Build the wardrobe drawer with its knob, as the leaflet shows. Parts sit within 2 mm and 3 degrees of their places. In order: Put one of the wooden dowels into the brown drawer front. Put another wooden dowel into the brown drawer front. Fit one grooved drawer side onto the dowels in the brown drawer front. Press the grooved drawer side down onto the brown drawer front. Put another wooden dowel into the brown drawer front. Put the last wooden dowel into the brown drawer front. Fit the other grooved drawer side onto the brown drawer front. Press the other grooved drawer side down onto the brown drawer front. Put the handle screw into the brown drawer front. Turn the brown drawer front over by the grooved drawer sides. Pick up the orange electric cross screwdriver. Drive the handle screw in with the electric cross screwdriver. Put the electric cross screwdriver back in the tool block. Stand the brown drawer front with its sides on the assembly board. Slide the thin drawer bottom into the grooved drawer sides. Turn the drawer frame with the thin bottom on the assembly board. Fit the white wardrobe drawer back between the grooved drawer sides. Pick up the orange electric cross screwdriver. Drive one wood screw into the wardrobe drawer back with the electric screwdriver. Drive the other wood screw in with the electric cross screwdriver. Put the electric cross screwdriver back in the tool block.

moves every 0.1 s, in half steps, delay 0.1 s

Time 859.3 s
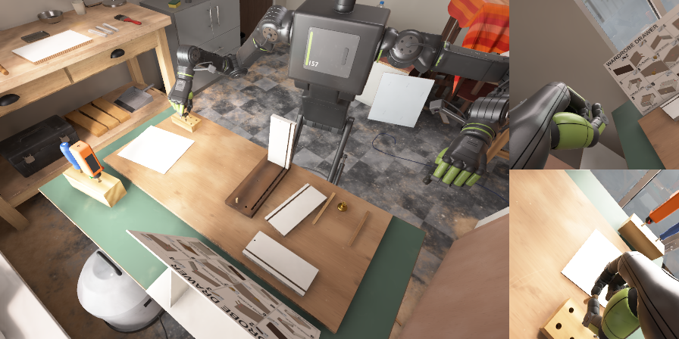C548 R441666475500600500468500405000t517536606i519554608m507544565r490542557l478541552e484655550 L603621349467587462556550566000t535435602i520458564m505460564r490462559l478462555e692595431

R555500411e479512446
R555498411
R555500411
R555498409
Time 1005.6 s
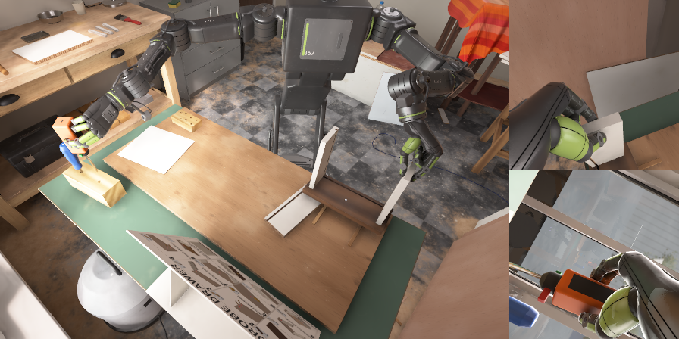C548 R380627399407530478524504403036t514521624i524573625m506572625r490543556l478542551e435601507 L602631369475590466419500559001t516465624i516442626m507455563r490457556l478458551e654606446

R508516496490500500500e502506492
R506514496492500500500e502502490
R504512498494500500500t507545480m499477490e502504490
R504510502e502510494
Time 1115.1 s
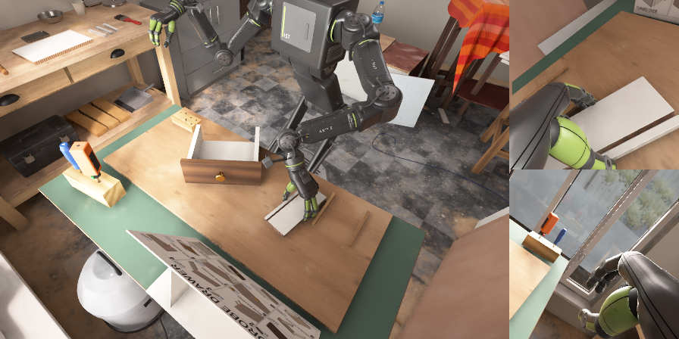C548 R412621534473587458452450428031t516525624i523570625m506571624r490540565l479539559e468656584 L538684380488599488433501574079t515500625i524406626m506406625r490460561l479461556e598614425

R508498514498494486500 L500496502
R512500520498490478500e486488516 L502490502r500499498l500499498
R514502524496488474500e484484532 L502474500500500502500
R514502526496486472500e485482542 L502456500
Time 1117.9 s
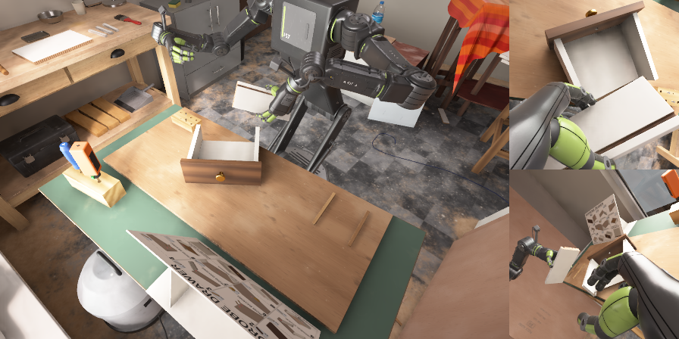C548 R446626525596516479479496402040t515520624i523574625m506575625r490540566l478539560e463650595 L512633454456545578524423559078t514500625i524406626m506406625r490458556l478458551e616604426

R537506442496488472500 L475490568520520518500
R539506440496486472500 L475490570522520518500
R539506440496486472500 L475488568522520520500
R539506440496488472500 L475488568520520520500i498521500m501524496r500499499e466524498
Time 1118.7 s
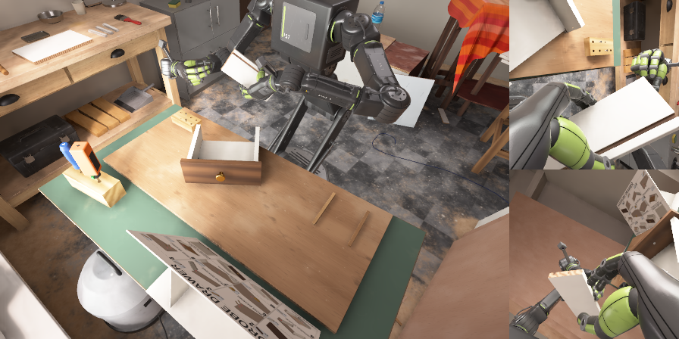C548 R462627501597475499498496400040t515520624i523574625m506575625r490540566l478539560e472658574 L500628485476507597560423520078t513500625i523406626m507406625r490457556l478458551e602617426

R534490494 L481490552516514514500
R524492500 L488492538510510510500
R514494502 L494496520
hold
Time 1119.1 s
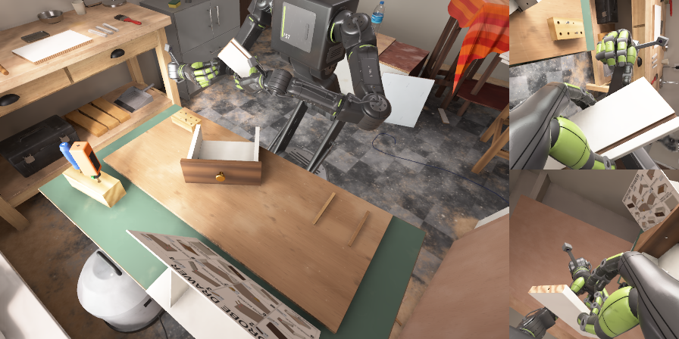C548 R469625499595470501500496400040t515520624i523574625m506575625r490540566l478539560e476661573 L496626497488492599570429503079t514500625i523407626m507407625r490457555l478458551e592625428

L502498502500500500500
hold
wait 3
L502500502t505458496m499524497
hold
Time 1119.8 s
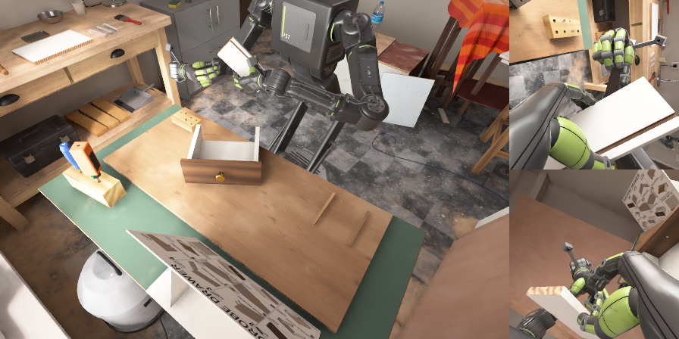C548 R469625499595470501500496400040t515520624i523574625m506575625r490540566l478539560e476661573 L496626497488492599570429503079t514500625i523406626m507407625r490457555l478458551e592625428

L502498502
hold
hold
R508496504
R516494504500498500500 Lt502457495
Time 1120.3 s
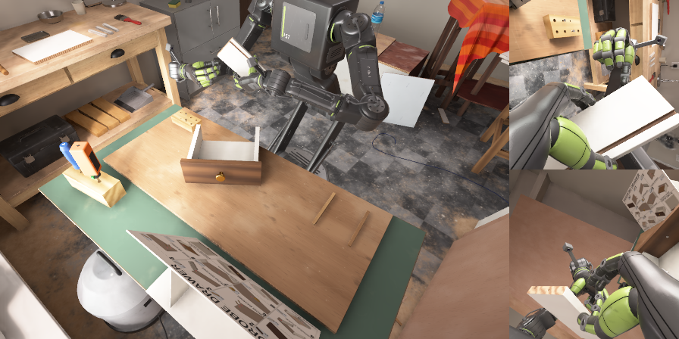C548 R469625499595470501500496400040t515520624i523574625m506575625r490540566l478539560e476661573 L496626497488492599570429503079t516500625i523406626m506407625r490457555l478458551e592625428

R526492504
R534490502500498500500
R538488504500498500500 Lt501458496
R536488504500498498500
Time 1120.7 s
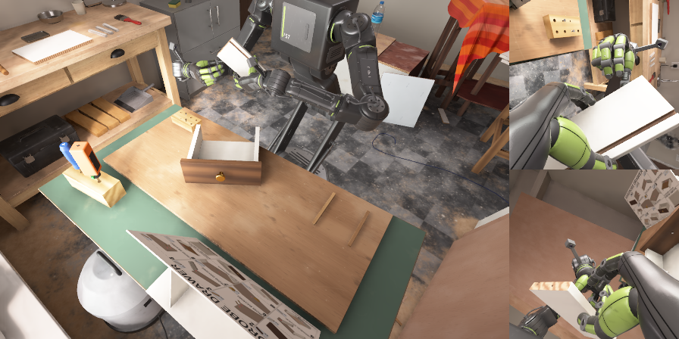C548 R474624499596470502501496400040t515520624i523574625m506575625r490540566l478539560e479663575 L496626497488492599570429503078t516500625i523406626m506407625r490457555l478458551e592625428

R532488504
R530490502
R528490502
R526490502
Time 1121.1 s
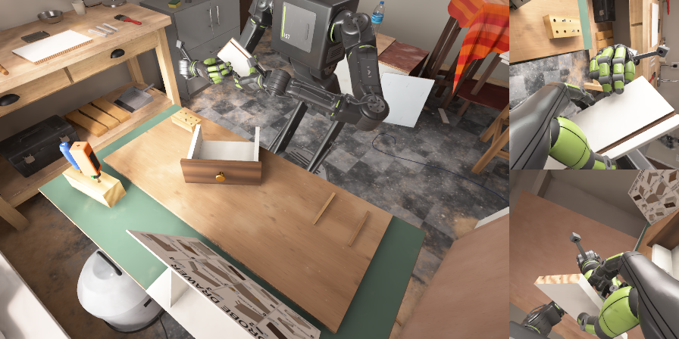C548 R481622500595470503502496400040t515520624i523574625m506575625r490540566l478539560e482665576 L496626497488492599570429503079t515500625i523406626m506407625r490457555l478458551e592625428

R520492502
R514494502
hold
R502498502
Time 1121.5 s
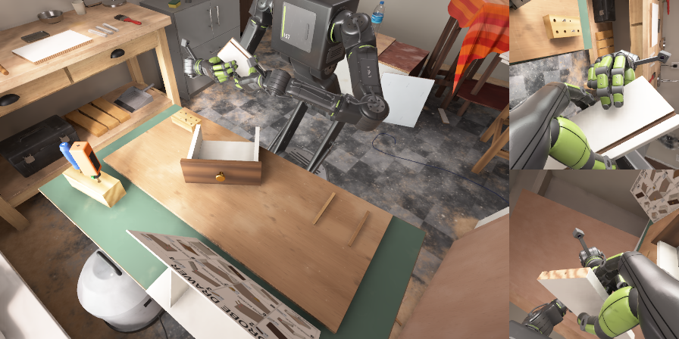C548 R486620500595470503502497400040t515520624i523574625m506575625r490540566l478539560e484666577 L496626497488492599570429503079t515500625i523406626m506407625r490457555l478458551e592625428

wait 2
Rt500505500i500496500m500496500 Lt501458496
hold
Rm500496500
Rt500504500i500496500m500496500
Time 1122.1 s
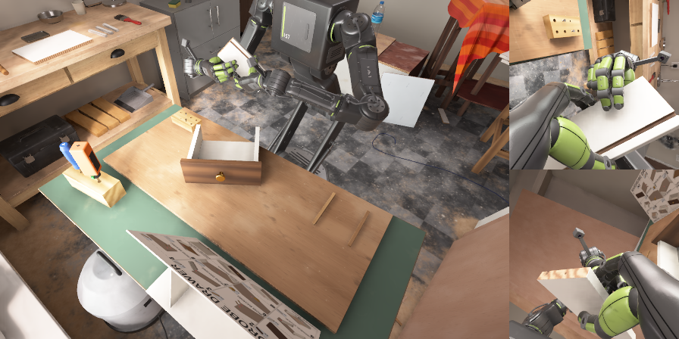C548 R486620500595470503502496400032t516524624i523571625m506571625r490540566l478539560e485666577 L496626497488492599570429503079t514500625i523406626m506407625r490457555l478458551e592625428

Rm500496500
Rt499503500i500497500m500496500
Rt499504500i500497500m500496500
Ri500497500m500496500
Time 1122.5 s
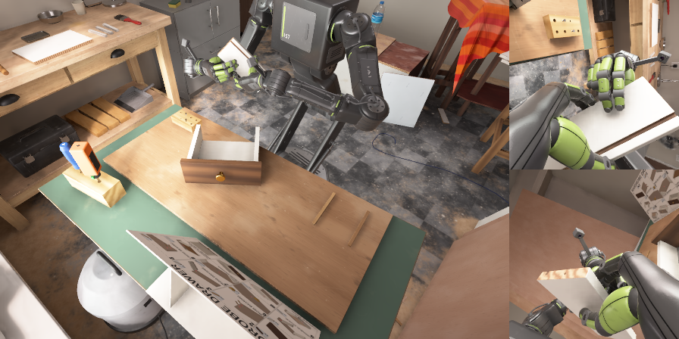C548 R486620500595470503502496400026t515527624i523568625m506567625r490540566l478539560e485666577 L496626497488492599570429503079t513500625i523406626m506407625r490457555l478458551e592625428

Rt500504500i500496500m500496500
Rt500504500i500496500m500496500
Rt500504500m500496500
Rt500504500i500496500m500496500
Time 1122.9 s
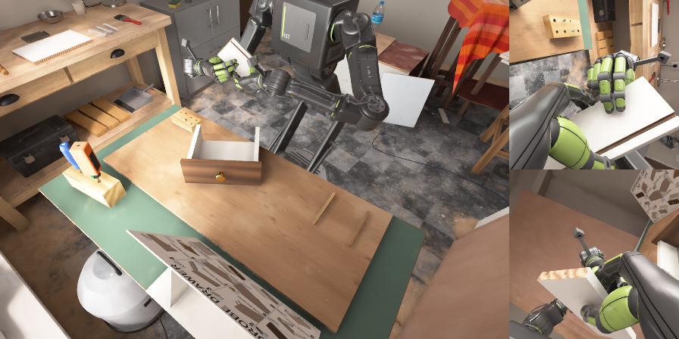C548 R486620500595470503502496400016t515531624i523563625m506562625r490540566l478539560e485666577 L496626497488492599570429503079t513500625i523406626m506407625r490457555l478458551e592625428

Rt500504500i500496500m501500500
Rt500499500i500496500m500501500
Rt501505499i500499500m500497499
Rt502517494i499494498m499491497r500500498l500500498
Rt503529488i498489495m499486494r500500497l501500497
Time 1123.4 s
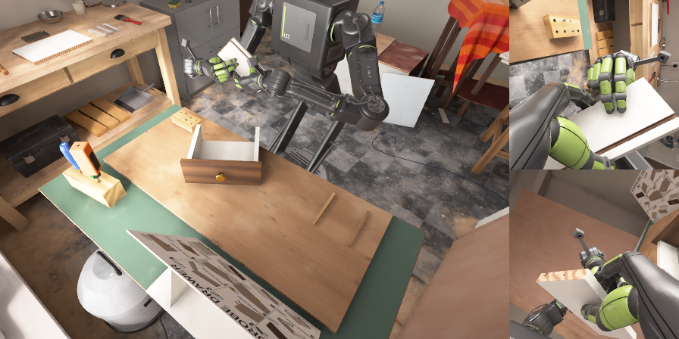C548 R486620500595470503502496400012t515533625i524560625m506560625r490540566l478539560e485666577 L496626497488492599570429503079t513500625i523407626m506407625r490457555l478458551e592625428

Rt503531486i498486494m499485493
Ri498485494r500500497l501501497 Lt504458496
Rr500500497
Rl501500498
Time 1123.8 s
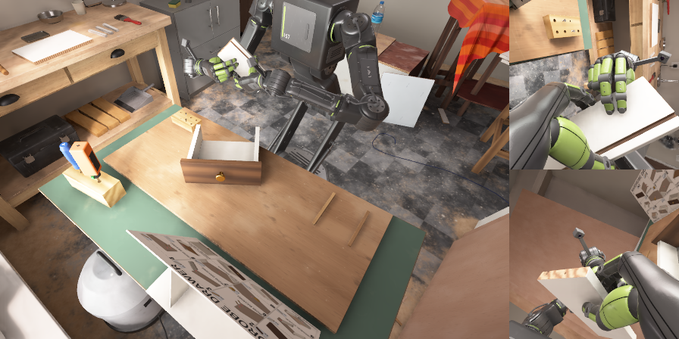C548 R486620500595470503502496400009t515535624i524559625m506560625r490540563l479539557e485666577 L496626497488492599570429503079t513500625i523407626m506407625r490457555l478458551e592625428

Rr500500497l500500498
hold
Rm499485493r500501497l500500498 Lt502478500i500511501m500512499
Lt499500500i500501500m500501500
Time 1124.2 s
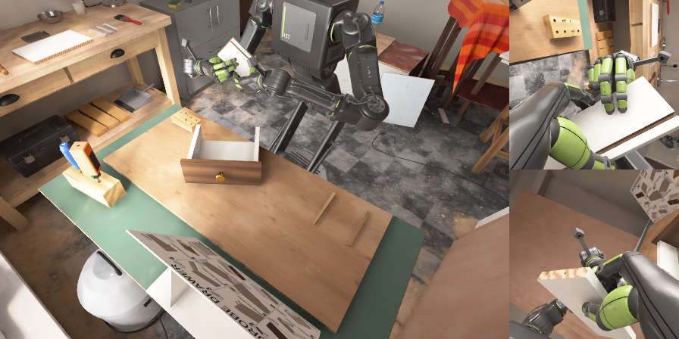C548 R486620500595470503502497400009t515535624i525559625m506560625r490540559l479540553e485666577 L496626497488492599570429503079t514500625i523406626m506407625r490457555l478458551e592625428

Rl500501498 Lt500502500i500498500m500498500
Rr499501498 Lt500504500i500496500m500496500
Lt501508499i500494500m500488500r500501502l500501501
Lt501508499i500491499m500487500r500502506l501503503
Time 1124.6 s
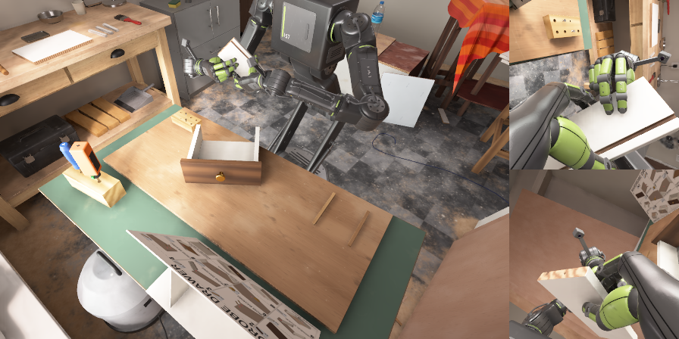C548 R486620500595470503502497400009t515535624i525559625m505559625r490541557l478541552e485666577 L496626497488492599570429503087t514504625i523402626m506402625r490457556l478458551e592625428

Rt504529487r500502499l500501499 Lt501506499m500491500r500501504l500501504
Lm500499500r500503504l500501503
Lr500501505l501501505
hold
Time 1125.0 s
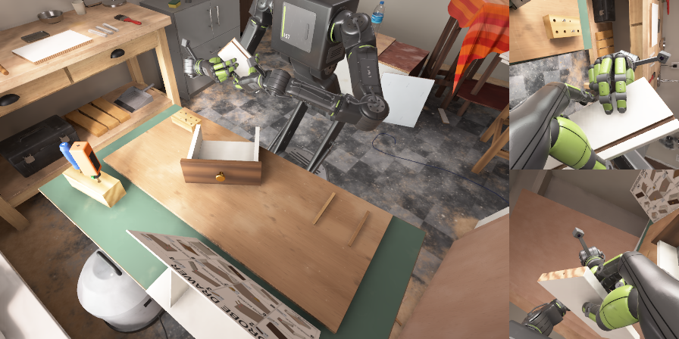C548 R486621500595470503502497400009t515535624i525559625m505559625r490543556l478542551e484666577 L496626497488492599570429503096t515511623i523396625m506392625r490460561l478460555e592625428

Lt500501500l501500504
Lr500500502l500500502
Lr500500501
hold
L502500500
L502500494
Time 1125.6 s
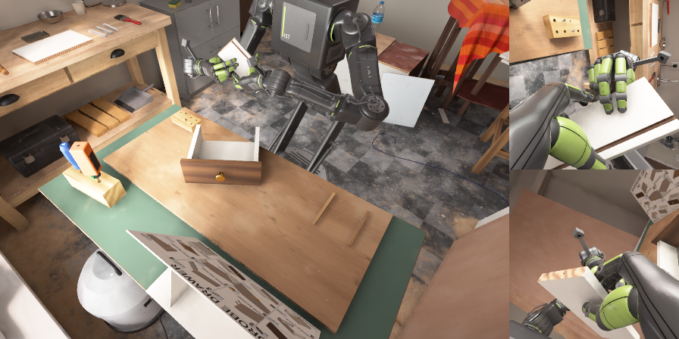C548 R486620500595470503502496400009t515535624i525559625m505559625r490543556l478542551e484666577 L496626497488492599570429503096t515512623i523396625m506393625r490460566l479461560e593625428

L504500480
L506500466
L509500452
L509502440
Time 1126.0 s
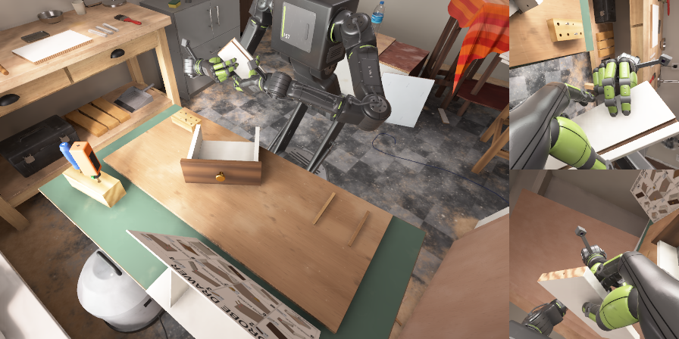C548 R486620500595470503502496400009t515535624i525559625m505559625r490543556l478542551e484666577 L497627493488492599570429503096t515512623i523396625m506393625r490460566l479461560e594625428

Ri496485494 L509502442
L507502454
L504500472
hold
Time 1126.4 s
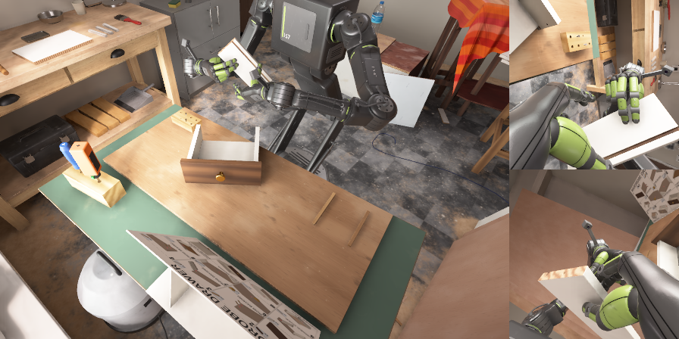C548 R486620500595470503502497400009t515535624i523560625m505559625r490543556l478542551e484666577 L498628480488492599570429503096t515512623i523396625m506393625r490460566l479461560e598625428

hold
L500498502
L500498502
Lt505497501i501495498
Lt534476502i501488495m500492499r500501504l500500501
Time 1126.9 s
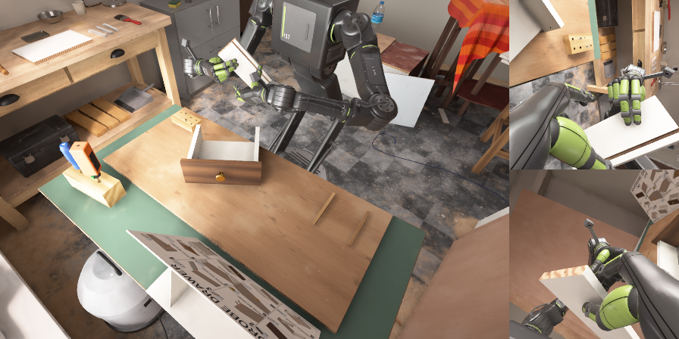C548 R486620500595470503502496400009t515535624i522560625m505559625r490543556l478542551e484666577 L498628479488492599570429503096t515512623i523396625m506393625r490460566l479461560e599625428

Rt503529487 Lt557445489i502472484m499481495r498491534l500500514
Lt553419469i503466476m498467487r493450554l493478540
Lt516412454i503471476m498464480r493405533l481435536
Lt487436462m499479487r494405496l479424513
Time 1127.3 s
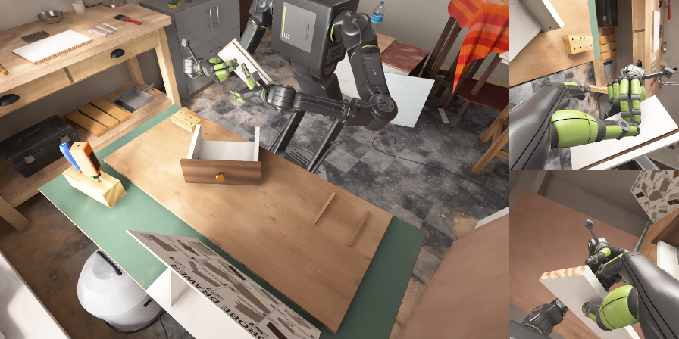C548 R486620500595470503502496400009t515535624i522560625m505559625r490543556l478542551e484666577 L498628479488492599570429503075t573463613i525372612m506373620r488451602l479460578e598625428

Li501494493m500490491l487440487
Lt488490496i500506505m500499498l496476486
Lt500506507i498546522m500519512r501506505l501494495
Lt496516516i495587502m500576516r503554522l503521513
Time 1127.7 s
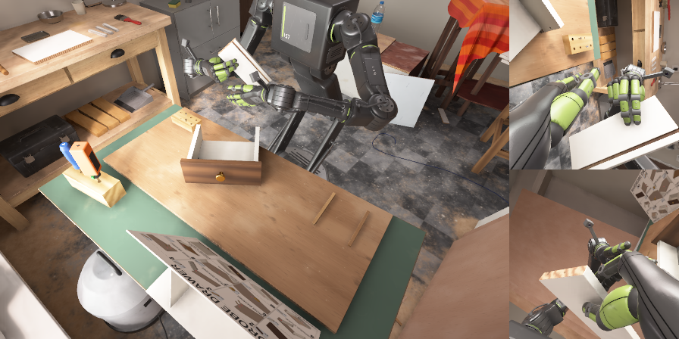C548 R486620500595470503502496400009t515535624i522560625m505559625r490543556l478542551e484666577 L498628479488492599570429503029t561400576i527360602m505351605r482357599l459381589e598625428

Rt502528487m501485492 Lt486525521i494589459m501604479r507597498l513565509
Lt475527517i496551443m501581444r507591455l517579475
Lt479517509m501535449r506550442l513556452
Rt502529487m499487494 Lt488511505m500505477l508517458
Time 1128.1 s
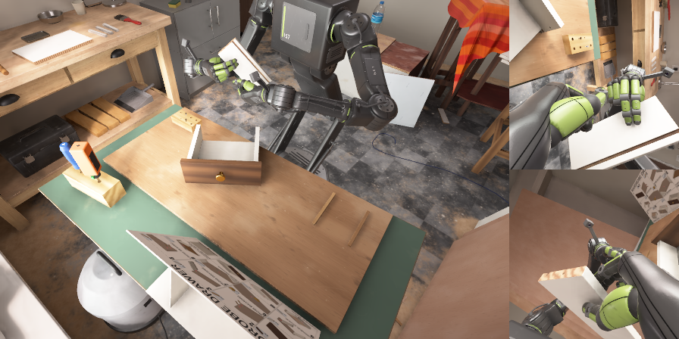C548 R486620500595470503502496400009t515535624i523559625m507559625r490543556l478542551e484666577 L498628479488492599570429503000t547423598i521459576m505456592r488453599l470445597e599625428

Lt496504500m500500493l503500483
Lt499503501m500499495r500499494l501499495
R502498502500500504500 L500498500498502502500t499502500m500499496
R502498500500500508500 L498500494494502502500r500499497
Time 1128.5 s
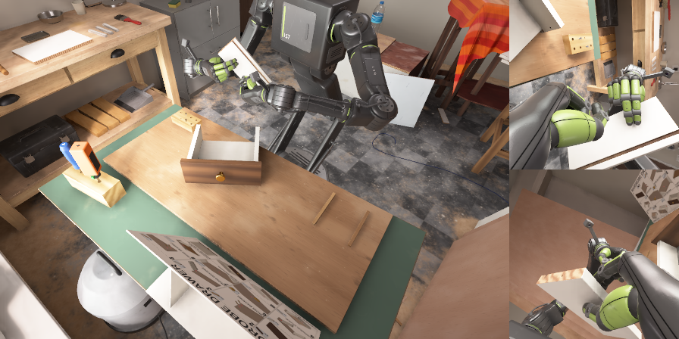C548 R486620500595470503502497400009t514535624i523559625m508559625r490543556l478542551e484666577 L498628479488492599570429503000t535433602i521458564m505460566r490464562l478463555e599625428

R500500496500500514500 L496500486488502502500
R500500492502500522500 L494502478482504504500
R502500490502500530500 L490504472476504506500
R502502488502502532500 L490504470474504506500
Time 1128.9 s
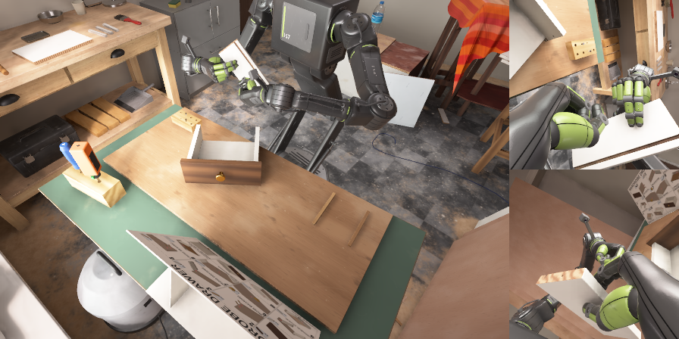C548 R486621498598481502502497400009t514535624i523559625m508559625r490543556l478542551e481664576 L498629475490500600572431507000t535435602i521458564m505460564r490463559l478462554e597624428

R504502488500502534500 L490504470474504506500
R504500488500500534500 L490504470474506506500
R504500488502500534500 L490506468472506506500
R504500488502502532500 L490506468472504506500
